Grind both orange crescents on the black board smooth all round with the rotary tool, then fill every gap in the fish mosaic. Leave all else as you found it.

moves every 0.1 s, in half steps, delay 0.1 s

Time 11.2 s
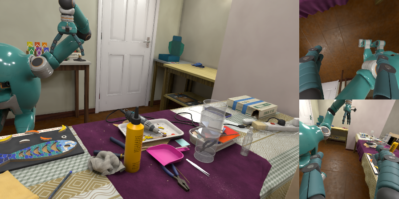C519 R305558444579507560561481423126t500425646i512574647m488574647e227609447 L398543527501600500405500470126t500575645i512426647m488426647e399521592

hold
R500494500 L500494500
R501482502e499480503 L499482503e506488500
R499466503e497462505 L499468503e507472502
R499452503e499450504 L501454502e504460501
R500446500498500501500e504446501 L500446500e496452499
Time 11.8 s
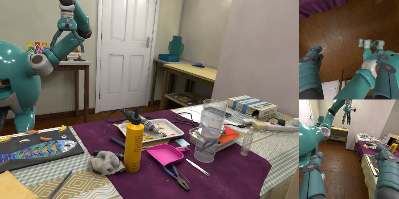C519 R305553445579507560561480423126t500425646i512574647m488574647e227605447 L398537527501600500405500470126t500575645i512426647m488426647e400517592

R500450500e503450501 L500452500e498454501
R500456500e499454504 L500458500e501458502
R500460500e500458506 L500458500e503460501
R500456500e502456506 L499454498e500456500
R501456497e502454506 L499456498e502458499
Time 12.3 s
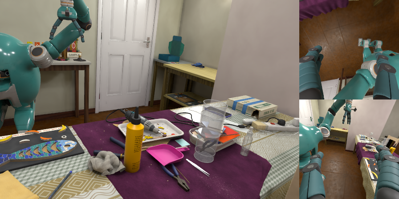C519 R305540445579508560561480423126t500425646i512574647m488574647e228591448 L398524528500600499405500470126t500575645i512426647m488426647e400505592

R501464497502500499500e500460506 L501464497e506462500
R501478497e499472509 L501476497e507470502
R501494497 L501492497e504484501
hold
R500502500
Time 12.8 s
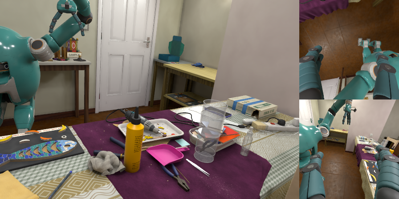C519 R305533444579507560561480423126t500425646i512574647m488574647e228582450 L398518527500600500405500470126t500575645i512426647m488426647e401496592

hold
hold
hold
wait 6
B501502501
B503506504
